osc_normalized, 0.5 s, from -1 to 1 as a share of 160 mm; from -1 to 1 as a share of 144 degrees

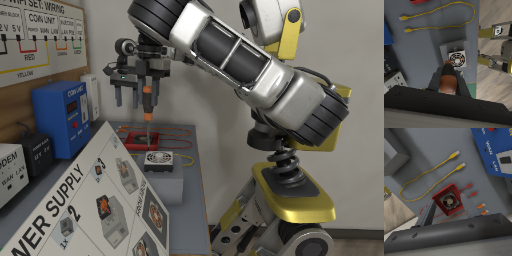R 474 -295 203, 0 0 -100, 94 -34 0, 60. L 366 -72 277, 1 3 -100, -92 38 0, 29. Base. Camera 278 616 447, -6 -94 -34, -100 4 6

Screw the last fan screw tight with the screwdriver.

[-0.061, 0.332, 0.159, 0.165, -0.051, 0.037, -0.08, 0.060, 0.060, 0.197, 0.001, 0.000, -0.045, 1.00, 0.000, 0.000, 0.000]
